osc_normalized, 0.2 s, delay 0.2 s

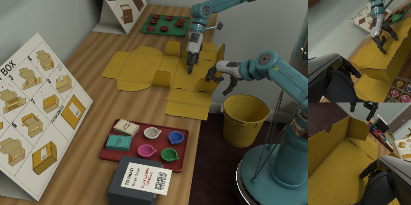R 517 -37 17, 1 0 -100, 17 99 0, 49, tips 15 4 125, 15 92 126, 6 44 73. L 415 180 85, 28 -14 -95, -85 42 -31, 40, tips 15 -9 124, 15 -85 125, 6 -44 74. Base. Camera 443 1048 700, 17 -75 -64, -98 -22 0

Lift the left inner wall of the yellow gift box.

[0.000, 0.000, 0.000, 0.000, 0.000, 0.000, -0.11, 0.000, 0.000, 0.000, 0.000, 0.000, 0.000, 0.000, 0.000, 0.000, 0.071, 0.112, -0.184, -0.027, -0.053, -0.009, 0.18, 0.000, 0.000, 0.000, 0.000, 0.000, 0.000, 0.000, 0.000, 0.000, 0.000, 0.000, 0.000]
